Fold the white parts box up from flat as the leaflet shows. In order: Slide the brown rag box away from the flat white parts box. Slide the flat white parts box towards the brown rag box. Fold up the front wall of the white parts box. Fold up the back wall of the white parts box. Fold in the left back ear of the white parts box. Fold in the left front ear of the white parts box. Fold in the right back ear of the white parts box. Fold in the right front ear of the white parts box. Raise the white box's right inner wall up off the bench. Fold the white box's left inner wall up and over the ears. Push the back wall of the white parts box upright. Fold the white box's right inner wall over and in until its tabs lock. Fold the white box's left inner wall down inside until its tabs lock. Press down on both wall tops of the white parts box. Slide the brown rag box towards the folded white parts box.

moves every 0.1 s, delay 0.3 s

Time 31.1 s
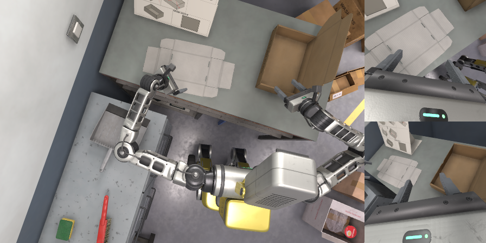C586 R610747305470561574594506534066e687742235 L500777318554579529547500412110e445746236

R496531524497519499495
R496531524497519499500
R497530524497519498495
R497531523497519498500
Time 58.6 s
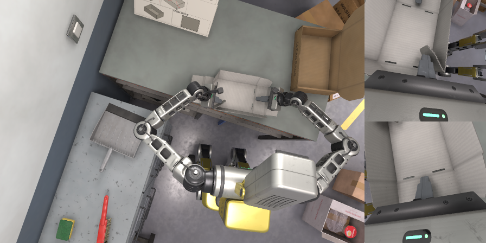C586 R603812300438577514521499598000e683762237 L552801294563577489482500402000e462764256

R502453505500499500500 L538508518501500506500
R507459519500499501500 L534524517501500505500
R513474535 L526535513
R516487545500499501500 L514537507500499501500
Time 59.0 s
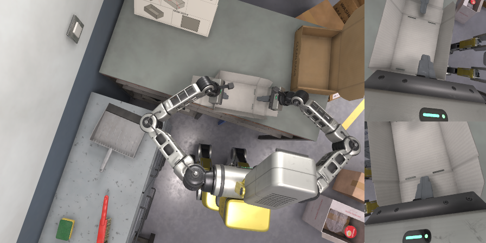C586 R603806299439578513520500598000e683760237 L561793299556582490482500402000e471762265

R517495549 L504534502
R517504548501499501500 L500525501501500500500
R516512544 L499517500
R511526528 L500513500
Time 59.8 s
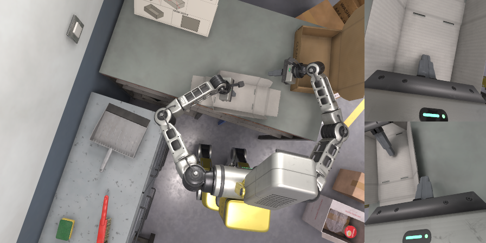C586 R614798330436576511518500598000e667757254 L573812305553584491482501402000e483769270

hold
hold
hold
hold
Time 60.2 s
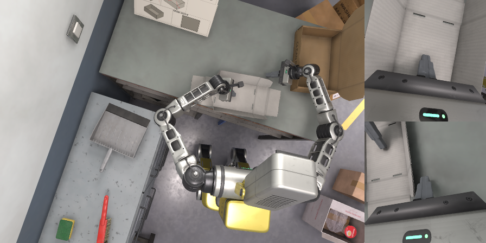C586 R614806330436576511518500598000e666761254 L573812305554584491482502402000e483769270

R501502502
R501503503
hold
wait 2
R500506492
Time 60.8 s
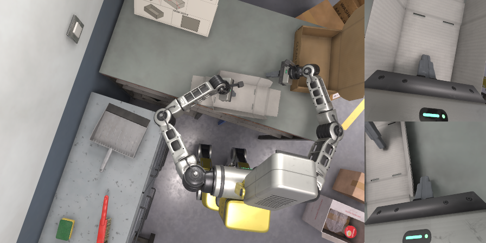C586 R615806330437576512518500598000e666761254 L573812305554584491482502402000e483770270

R499509482
R499505476e523500481
R497499473
R491496473
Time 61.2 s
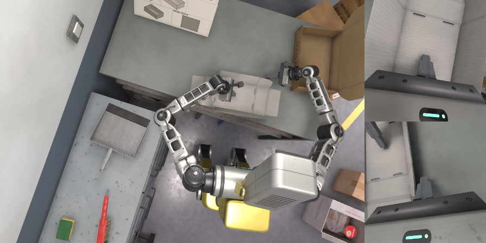C586 R614808327437577511518500598000e667761253 L573812305554584491482502402000e483770270

R484492477
R476490484
R471491490
R469496499
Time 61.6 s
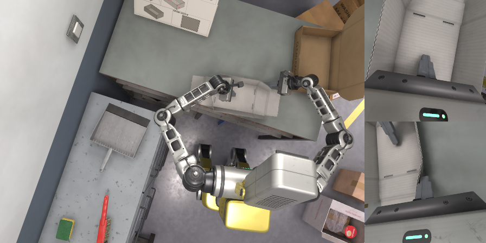C586 R612806316437577512518500598000e676761245 L573812305554584491482502402000e483770270

R469500507
R473504513
R480505515
R490494510
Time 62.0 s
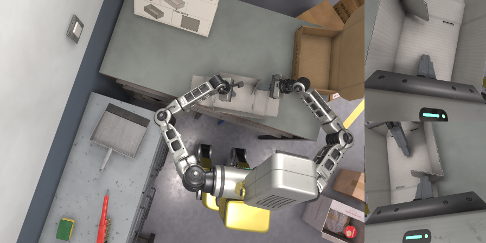C586 R599802313437577511518500598000e676760246 L573812305554584491482502402000e483770270

R498479503
R502469491
R505469479
R507482465
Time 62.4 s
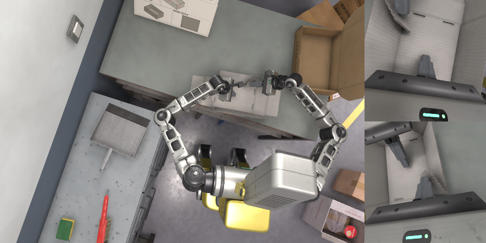C586 R592800317437577511518500598000e669760252 L573812305554584491482501402000e483770270

R509497454
R510504449
R510504448
R509504449e525494464
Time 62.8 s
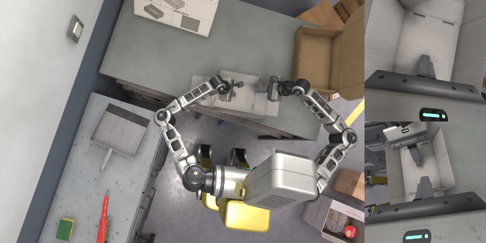C586 R594790305437577512518500598000e676755247 L573812305554584491482502402000e483770270

R509505449
R510507450
R510513454
R508529470
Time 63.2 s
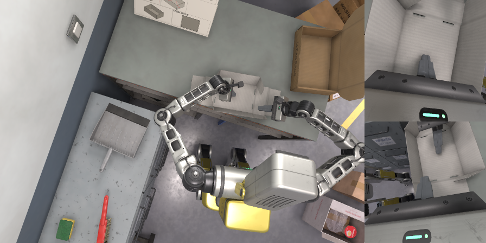C586 R599791281437576512518499598000e688754232 L573812305554584491482502402000e483770270

R506542489
R506538508
R507526520
R508510527
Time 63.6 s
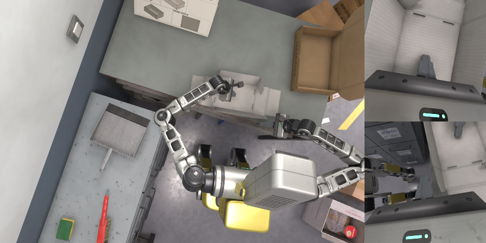C586 R602800265437576512518500598000e695753217 L573812305554584492482502402000e483770270

R507498529
R502494532e493499520
R494488531
R485488527
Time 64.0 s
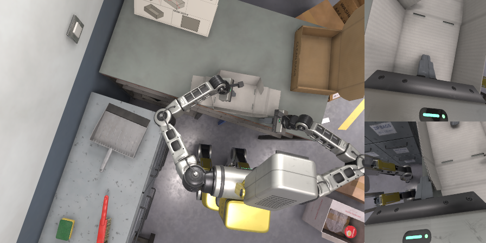C586 R605808272436576512518500598000e694757218 L573812305554584492482502402000e483770270

R478490522
R472495516
R469500509
R471504501
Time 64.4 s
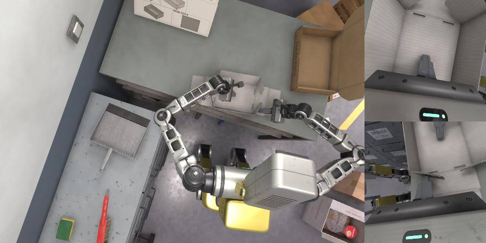C586 R601803284437577511517500598000e690757228 L573812305554584491482502402000e483770270

R477505496
R487495496
R496482500500501500500
R501474502500506500500
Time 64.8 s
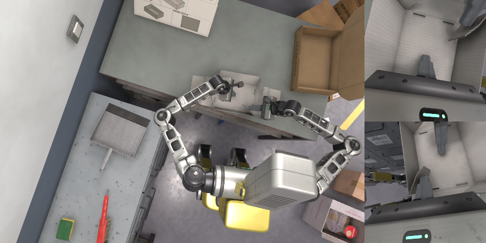C586 R589803286437577511518500598000e683759238 L573812305554584491482502402000e483770270

R504473502499511500500
R511478504499515500500
R518486507499517499500
R524494509499518499500e512489485
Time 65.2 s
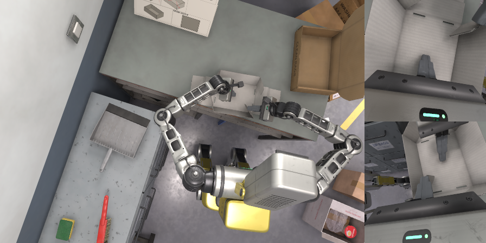C586 R587795285438577515524500597000e682757240 L573812305554584491482502402000e483770270

R527501509499518500500
R527504509499518500500
R527504508499518499500
R527503509499518499500
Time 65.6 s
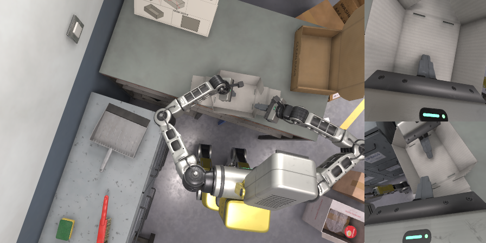C586 R595789288444577530548500588000e686752235 L573812305554584491482501402000e483769270

R527504509499518499500
R527504509499517499500
R527504509499517499500
R527506509499518499500
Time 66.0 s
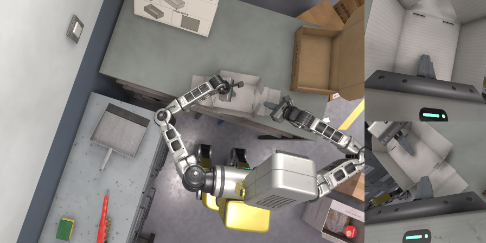C586 R607790291455578543570501572000e691751228 L573812305554584491482502402000e483769270

R526508509499518499500
R526509508499518499500
R526511508499518499500
R524513508500518500500
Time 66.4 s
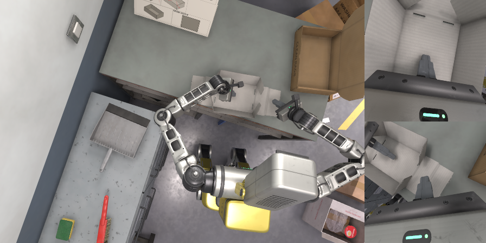C586 R618792294469579553586500551000e693750223 L573812305554584491482502402000e483769270

R524515507500518499500
R523517506499518499500e500502500
R521518506499518499500
R517521506499518499500
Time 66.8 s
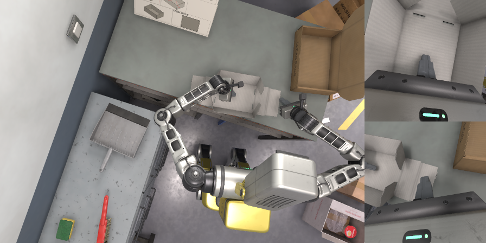C586 R629796297485580559597500525000e694752220 L573812305554584491482502402000e483769270

R513524505499517500500
R507524504499516500500
R502522502499513499500
R499516501499508499500
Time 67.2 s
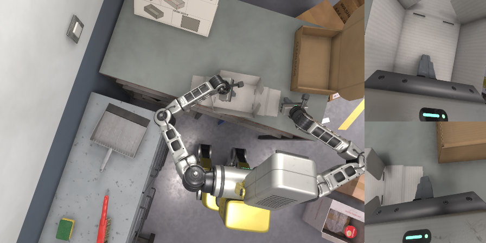C586 R638804298502580560600499498000e693754221 L573812305554584491482502402000e483769270

R499509501
hold
hold
hold
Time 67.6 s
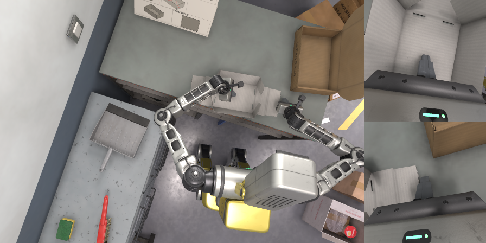C586 R638812299512581558598498482000e690759226 L573812305554584491482502402000e483769270

R496502502
R492503503 L500518499
R489503503 L502518499
R487503504 L505518498
R491499503500500501500 L506518498
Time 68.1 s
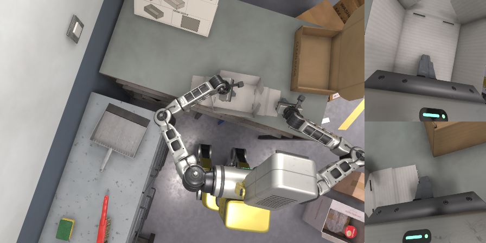C586 R638812299512581558598498482000e690760226 L573812305554584491482502402000e483769270

R491495503
R490492503
R490491503
R489491504
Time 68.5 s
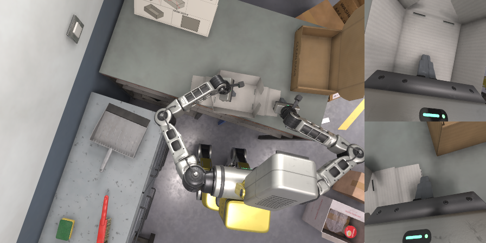C586 R636812299514581557598496481000e688761229 L573812305553585492482501402000e484769270

R489490504
R487490504
R488493504 L505518498
R497504502e502497498 L503518498
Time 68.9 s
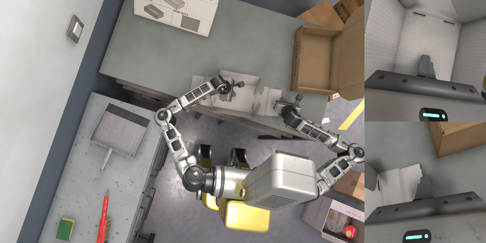C586 R635808299515581557598496480000e688760230 L573812305552585492482501402000e484769270

R507515500 L501518499
R511521499 L500518499
R511521499
R506514501 L499518499
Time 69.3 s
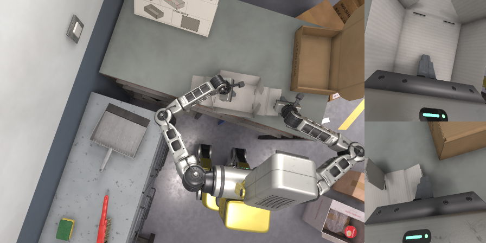C586 R634805299514580558598497481000e688758231 L573812305552585492482501402000e484769270

R498506502
R492502503 L501518499
R490501503 L503518498
R489495504
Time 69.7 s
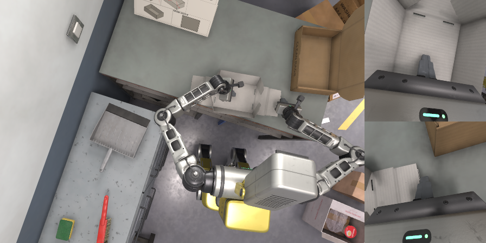C586 R637812299512581558598498482000e690760227 L573812305554584491482501402000e483769270

R487488504
R487484504 L502518498
R485482504
R485482504 L500518499
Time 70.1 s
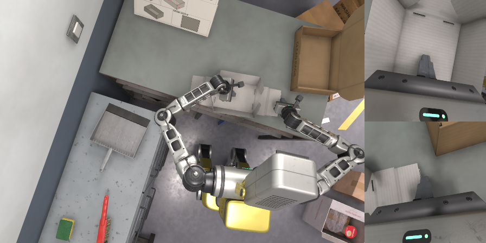C586 R636811299514581558598497481000e688760229 L573812305553584492482501402000e483769270

R486484504
R486484504
R486483504 L499518499
R485483505e492492514
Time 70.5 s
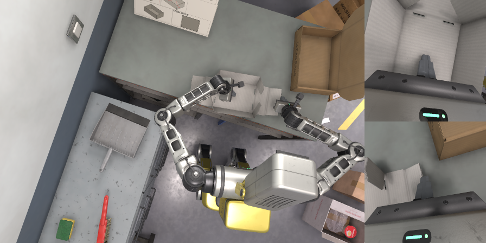C586 R633803300514580558598497481000e687758232 L573812305553584492482502402000e483769270

R483485505
R483486505
R483487505
R481488504
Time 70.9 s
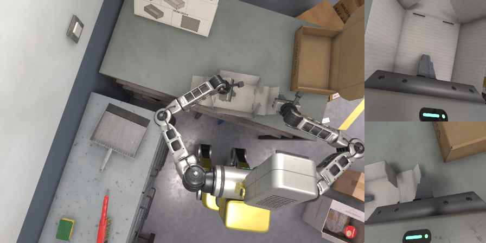C586 R627796301512581558598498482000e685756237 L573812305554584491482502402000e483769270

R479489501
R477492492
R476495484499499500500
R475500481499493500500
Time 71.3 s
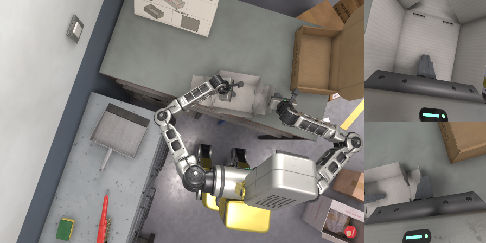C586 R620789302512580558598498482000e680754244 L573812305554584491482502402000e483769270

R474504480499487500500
R475507481499483500500
R475508484500482500500
R474509489500482501500
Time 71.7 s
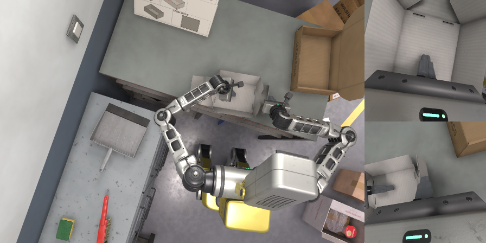C586 R610786296510581558599498486000e674754249 L573812305554584491482502402000e483769270

R473509493499481501500e497502502
R474511496498481500500e497501503
R476512500499481500500
R480513503499483500500
